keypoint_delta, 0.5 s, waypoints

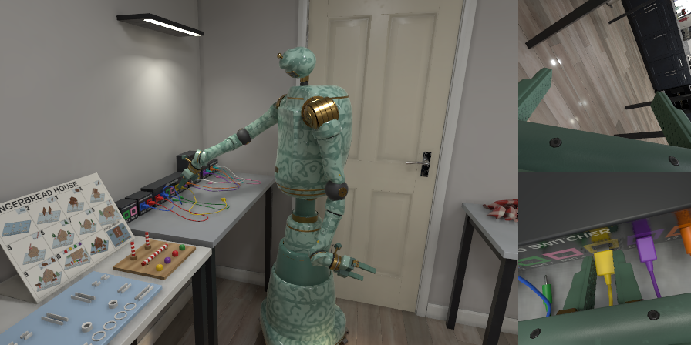R -419 521 1659, -60 78 18, 29 1 96, 20. L 446 746 1171, 94 32 -14, 14 -72 -68, 110. Base. Camera 1437, 0 26 97, 100 -1 0

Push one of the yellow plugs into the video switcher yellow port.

R485501505505499520493498482 L499500500500499501500499500 B500500500
